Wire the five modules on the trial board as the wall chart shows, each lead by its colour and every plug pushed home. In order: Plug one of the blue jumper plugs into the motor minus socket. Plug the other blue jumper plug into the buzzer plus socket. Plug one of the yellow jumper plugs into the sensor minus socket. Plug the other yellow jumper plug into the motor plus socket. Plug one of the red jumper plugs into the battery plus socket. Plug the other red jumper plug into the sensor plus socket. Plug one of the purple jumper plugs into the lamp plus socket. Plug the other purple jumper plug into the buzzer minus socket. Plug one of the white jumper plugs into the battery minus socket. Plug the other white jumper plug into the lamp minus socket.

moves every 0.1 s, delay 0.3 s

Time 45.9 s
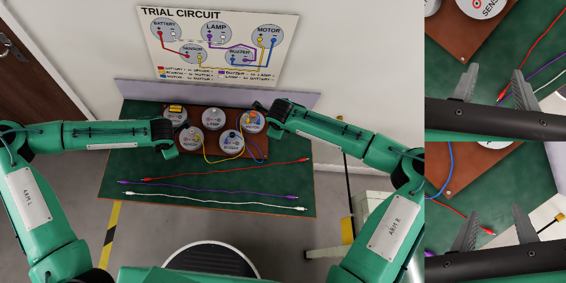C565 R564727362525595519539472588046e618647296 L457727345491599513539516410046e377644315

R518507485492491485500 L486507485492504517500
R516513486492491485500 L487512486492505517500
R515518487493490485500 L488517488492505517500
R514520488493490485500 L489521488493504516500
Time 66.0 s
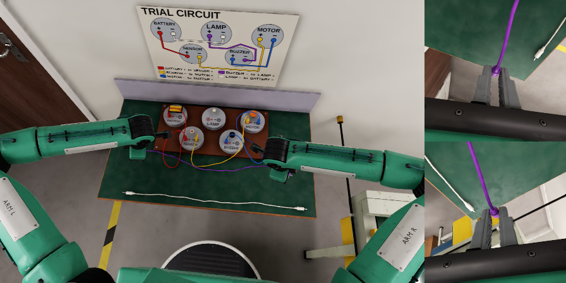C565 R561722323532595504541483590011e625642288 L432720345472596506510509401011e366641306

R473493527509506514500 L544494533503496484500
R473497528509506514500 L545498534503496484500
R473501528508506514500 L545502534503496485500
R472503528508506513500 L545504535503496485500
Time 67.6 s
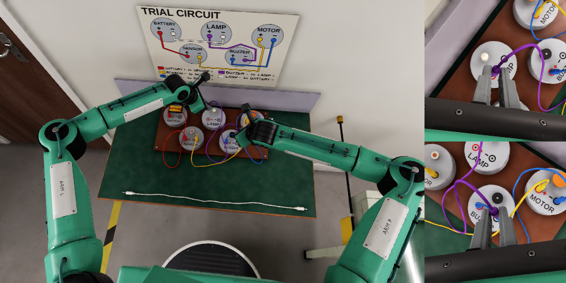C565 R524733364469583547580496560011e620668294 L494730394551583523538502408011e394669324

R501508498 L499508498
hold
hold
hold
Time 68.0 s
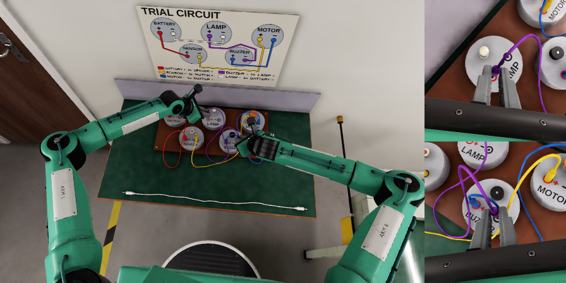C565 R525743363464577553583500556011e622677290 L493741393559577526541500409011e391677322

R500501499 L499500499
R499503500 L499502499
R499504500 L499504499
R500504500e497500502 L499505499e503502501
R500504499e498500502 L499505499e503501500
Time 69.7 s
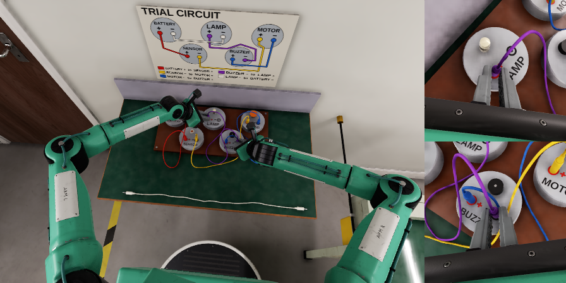C565 R524749363464576554583500556011e621681290 L493747393559576527541500409011e392680321

hold
hold
R500504499 L500504499
R500499499 L500499499
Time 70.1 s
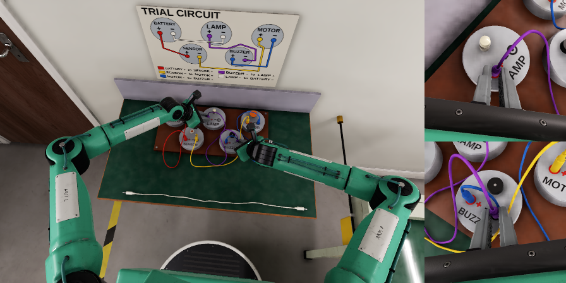C565 R524750363464575555583499556011e621681290 L493748393560576527541500409011e392681321

R500498499 L499498498
hold
hold
hold
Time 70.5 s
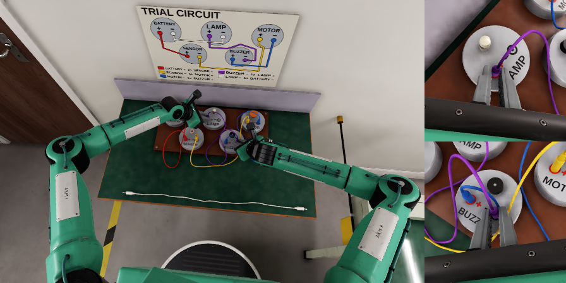C565 R524750363464577553583500556011e621681290 L493748393559577526541499409011e392681321

hold
R500498499500500500514 L500498499500500500514
R500498499500500500513 L500498499500500500513
hold
hold
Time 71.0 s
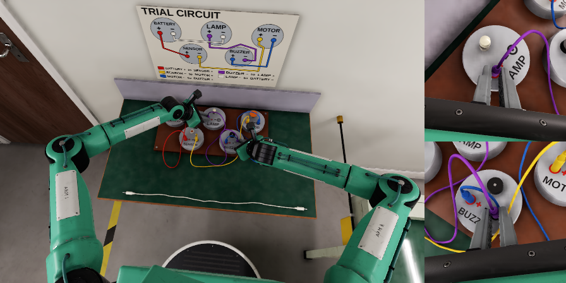C565 R524750363464577553583500556011e621681290 L493748393559577526541500409011e392680321

R501498497 L498497498
R503493494 L495492496
R506485491500499498500 L490485493500500502500
R508477486498498496500 L486477490500501504500e489481499
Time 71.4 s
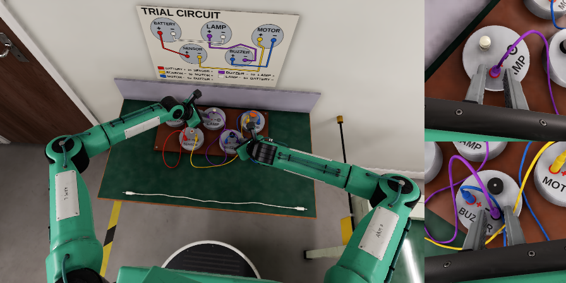C565 R525750363464577553583500556024e621680290 L492748393559577526541500409024e392680321

R510471484496497493500 L484471487499502508500
R511468484493495489500e502462505 L483469484498503512500
R511468484492493486522e499459507 L484469482497504515522
R511469484491493485500 L484471481497505517500
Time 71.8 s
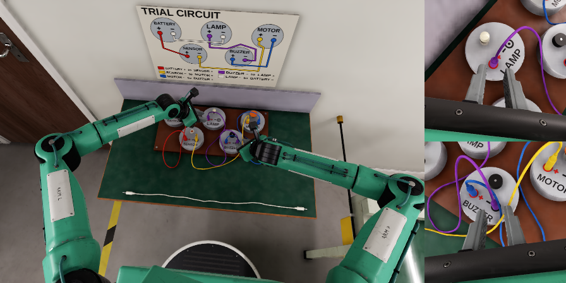C565 R528741358467580550581497558024e625673289 L487739390554580525540502408024e386672320

R513475481490493485500 L482476477497505518500
R516483478490492485500 L478484472497504517500
R519491474491492484500 L474492468496504517500e497478498
R520498472491493484500 L472497464496505517500
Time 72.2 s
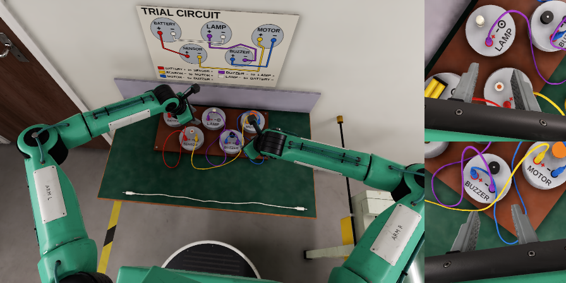C565 R533729351480591537574489567046e625658291 L480728382536591519533507406046e385659320

R522502470491493484500 L470500462497505518500
R523503470490493484500 L469503462497505518500
R523502471490493484500 L470502463496504518500
R522502471491492485500e496489502 L470501462496504518500e498487497
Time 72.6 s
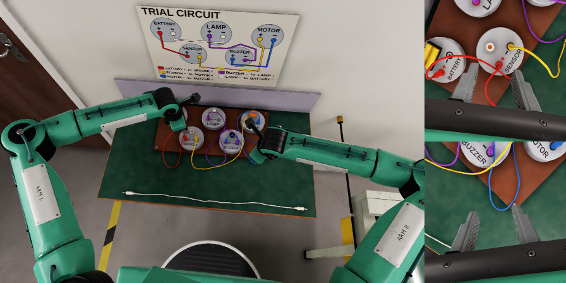C565 R542727340498597523563483576046e625651290 L468726367513598514525510404046e381651318

R523502470491492485500 L469501462497504517500e499487497
R523500470491493484500 L469500462497505517500e499488497
R523501471491493484500 L470501463496505518500
R522503472490493484500 L471503463496504518500
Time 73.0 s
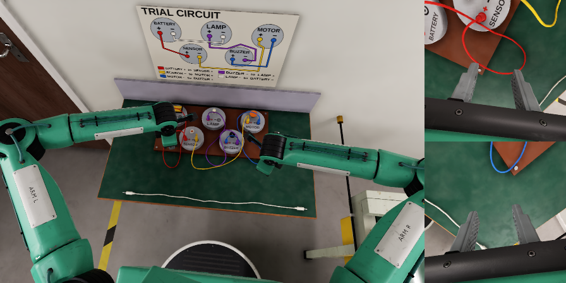C565 R551728328517598511550481585046e624646290 L456727352489599510516511402046e378646316

R521507473490493484500 L472506465497504518500
R519512475491493485500 L474511467497505517500
R518517476491493485500 L476517469496505517500
R517521478491493485500 L478522472496504518500e520508513
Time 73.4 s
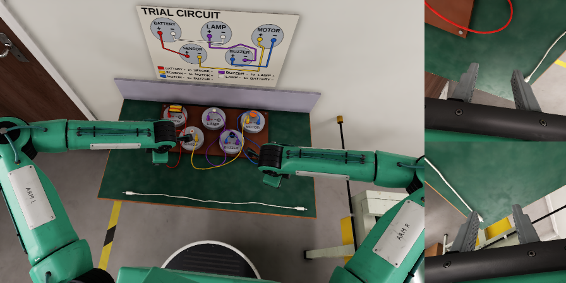C565 R561729316538592501536484592046e622644292 L443728337465594507507510401046e378643315

R516524479491493484500 L479524473497504518500
R516524480491493484500 L480523474497504517500
R515523480492493485500e479515517 L480522474497504516500
R513521481492493487500 L481521475498504515500
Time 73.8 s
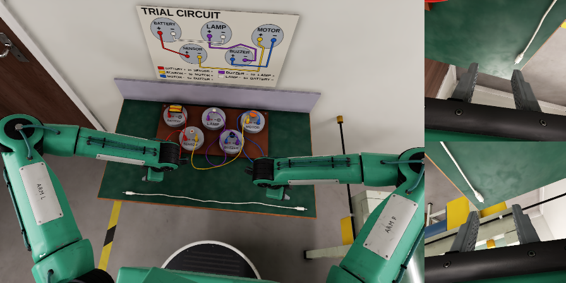C565 R568738307558581495523490597046e616649297 L433737325443582506498506400046e385646319

R511517484493494489500 L484517479498504513500
R508513489495496492500 L489512486498503510500
R504507493498498495500 L494506492499501506500
L498502496
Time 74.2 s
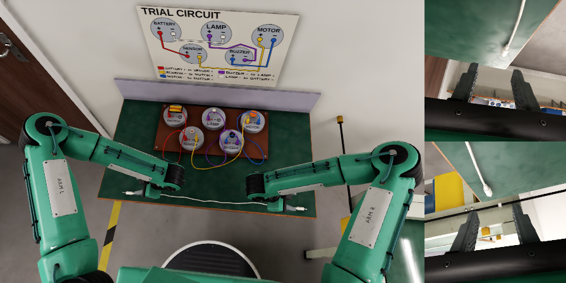C565 R574747299573567492512498599046e608655303 L425746315427568507492501400046e392654324

hold
R500499499
hold
R503501499500500500476 L498501499500500500476
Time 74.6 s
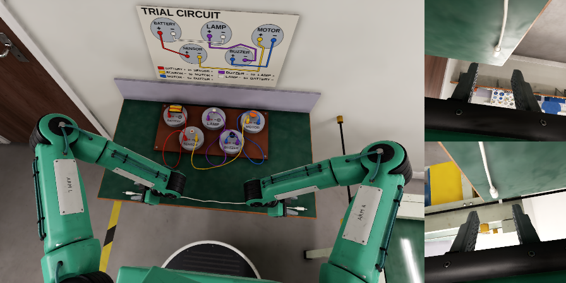C565 R575749298576564492510500599046e606657305 L424748314424564507491500400046e395656325

R506504499 L493504500
R511508498 L487509500
R516513498 L482514501
R517517498 L482516501
R512517499 L488516500
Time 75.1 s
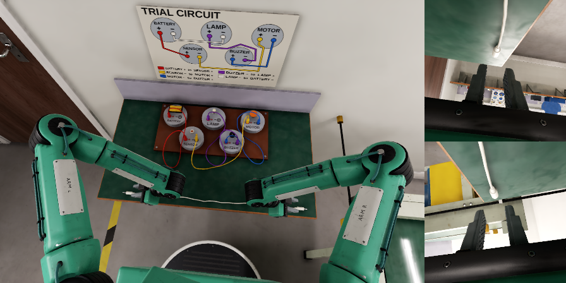C565 R577750297576564492510500599022e608658304 L422749314424564507491500400022e393657324

R506514499 L493514499
R502509499 L497510499
R500505499 L499505500
hold
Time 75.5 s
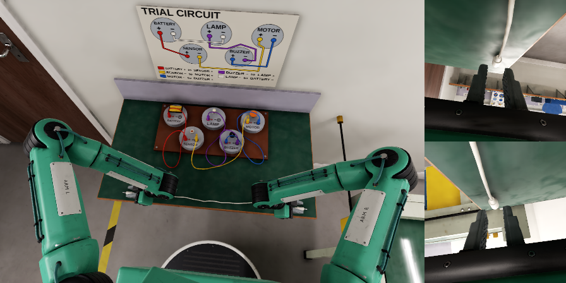C565 R583757297577564492510500599022e611662302 L416756314423564507491500400022e390661323

hold
R500501499500500500478 L500500499500500499478
hold
hold
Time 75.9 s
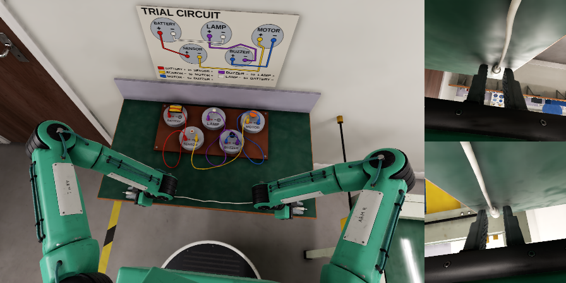C565 R583759297577564492510500599022e610663302 L415758314423564507491500400021e390661323

hold
hold
hold
R499496502501500502500 L501496500501500499500
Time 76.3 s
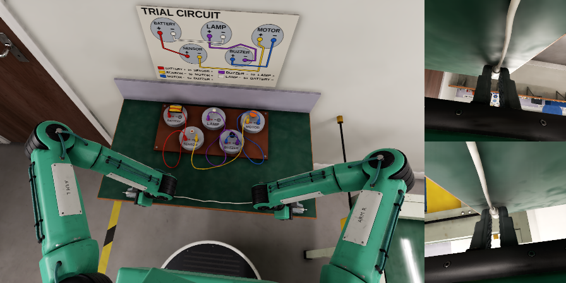C565 R583759296577563492510500599011e610663302 L415758314424564507491500400011e390661323

R498490504502500504500 L502490502501499497500
R495479506503501507500 L503479505503497494500
R492470508504503509500e516473488 L504469507504495491500e479473489
R490463511504504512500e519468484 L506462509505493488500e475467484
R488460513505504514500 L507458512506492486500
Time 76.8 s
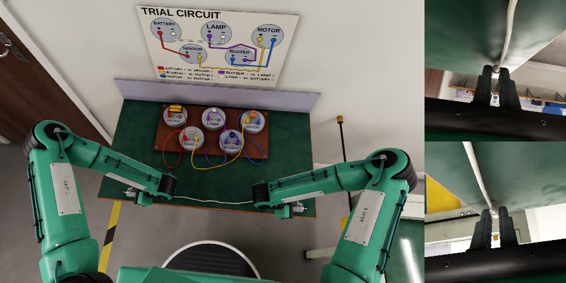C565 R582756298574567493510499599011e613659300 L416756315426567507492501400011e386658321

R487458515505504515500 L508457514507491486500
R486458517506504515500 L508457515507491485500
R483461520506504515500 L510460518507492485500
R480467523505504514500 L512466521507492486500
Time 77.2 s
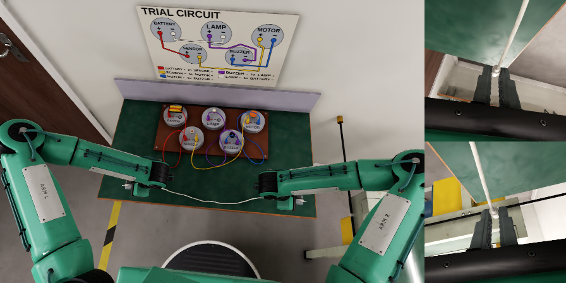C565 R578741303560580494516495598011e623646291 L419740320439579506503510401011e373644312

R474475531505504515500e500490497 L515474527507492486500
R469482537506504515500e495494504 L518482532507492485500
R466486540506504515500e489498510 L520486536507492485500
R464488541506504515500 L521488537507492485500
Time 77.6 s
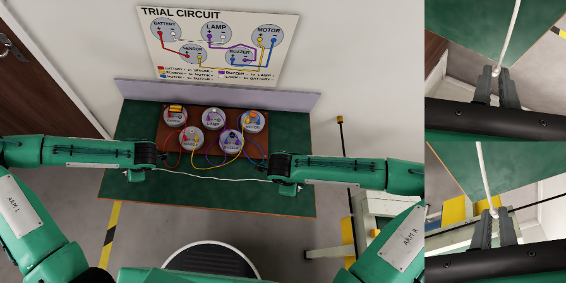C565 R570726313542591498524491597011e627639285 L424724328456589508519518403011e364638304

R464489542506504515500 L522489537507492485500e503501503
R464490542506504515500 L521490536507492485500e505501504
R463491543506504515500 L522491537507493486500e504503505
R463494543506504514500 L522494538507493486500e507507508
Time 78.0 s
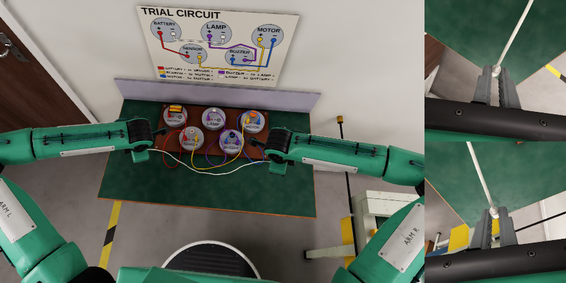C565 R555720330521598504532489594011e622639290 L432718344475596513534521408011e364638303

R463499543506503513500 L522498538507493487500e509508510
R463502542505503513500 L522502537507493487500e512509512
R463504542505503513500 L523504537506494488500e513510513
R463504542505503513500 L523504537506494488500e513512513
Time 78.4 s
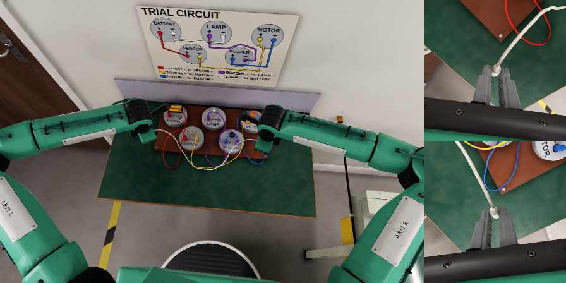C565 R542717347504599510539489591011e617641295 L440715358491598519547521414011e365639305

R463505542506504512500 L523504538506493488500e515513514
R463504542506504512500 L523504538506493488500e516513514
R464505542505503512500 L523504537506494488500e515515513
R465506541505503513500 L522505536507494488500e516516513
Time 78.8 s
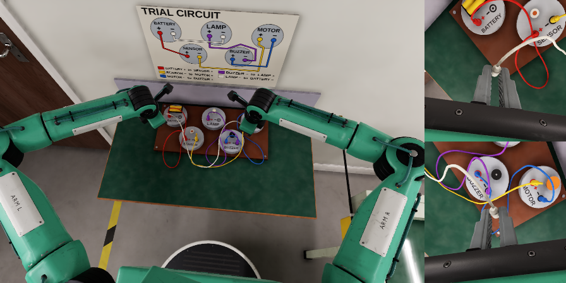C565 R524718368484597518546492589011e605649305 L451716376508596528560518422011e372644311

R470511534505504512500 L518510530507494488500e511517509
R477518526505504512500 L514517522506494488500e508520507
R488527514505503512500 L508527511506494488500e499524501
R497535505505503512500 L503535502506494488500e494527498
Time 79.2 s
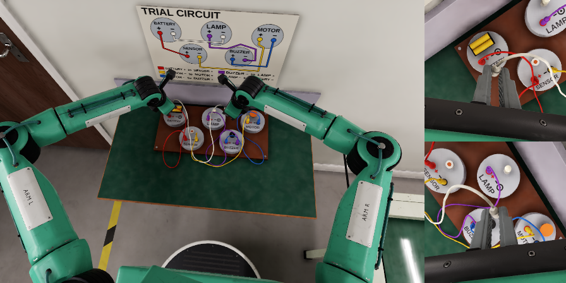C565 R511720384470592524551494586011e596655310 L459718391520591536569513428011e376648315

R503539499505503511500 L500538496505494489500
R504537496504503510500 L499536494504495490500
R504527497503502507500 L499527495503496493500
R502518497502501505500 L498517497503497496500
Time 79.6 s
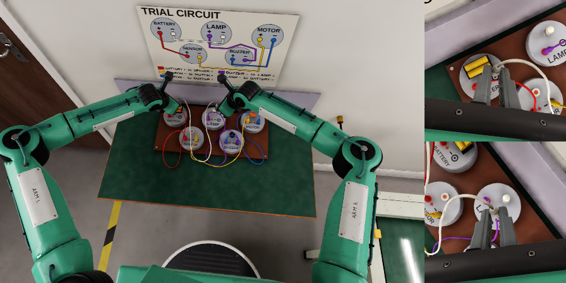C565 R505733392455583533556498583011e595670309 L462731398533582547577505437011e375660315

R501508498 L500508498
hold
L500499499500500500500
L500499499
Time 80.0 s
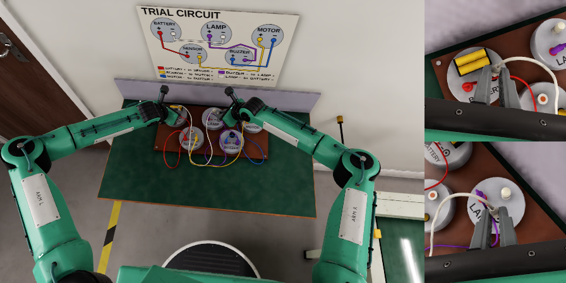C565 R506743391448577537558500581011e598678307 L462741397537577552581500441011e373667313

hold
hold
hold
R501499498
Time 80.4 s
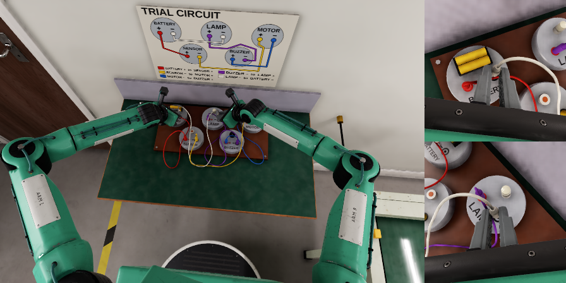C565 R506744391448577537558500581011e598678307 L462741396537577552581500441011e373667313

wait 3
L501501499
L501503499
L501505498
L501505496
